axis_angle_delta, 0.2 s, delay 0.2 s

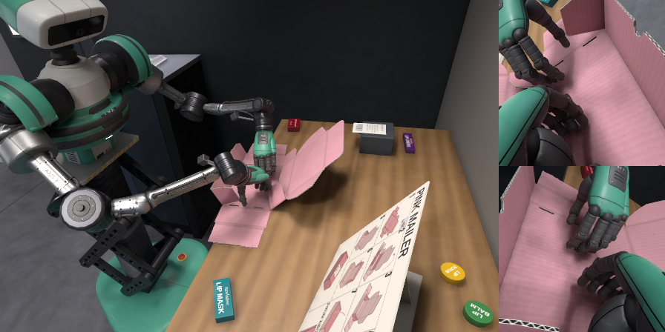R 530 36 33, -4 10 -99, 25 96 8, 65, tips 15 7 124, 21 87 126, 4 86 125, -12 87 121, -27 89 109. L 515 185 19, 0 4 -100, -22 97 4, 47, tips 15 -16 124, 21 -78 125, 4 -78 125, -13 -79 121, -27 -81 109. Base. Camera 822 -647 649, -32 76 -57, 94 33 -9

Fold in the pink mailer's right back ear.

right position: -0.7 -2.3 -0.2; rotation: 0.19 0.83 -0.53 4.3; thumb: 0.0 -0.1 0.0; index: 0.0 0.0 0.0; middle: 0.0 0.0 0.0; ring: 0.0 -0.1 0.0; little: -0.1 0.2 -0.1
left position: -0.4 0.1 -2.1; rotation: 0.88 0.46 -0.05 2.9; gripper: 5.5; thumb: 0.0 0.0 0.0; index: 0.3 -1.5 0.1; middle: -0.1 -0.1 0.1; ring: 0.0 0.0 0.0; little: -0.1 0.1 0.0
base: 0.0 0.0 0.0
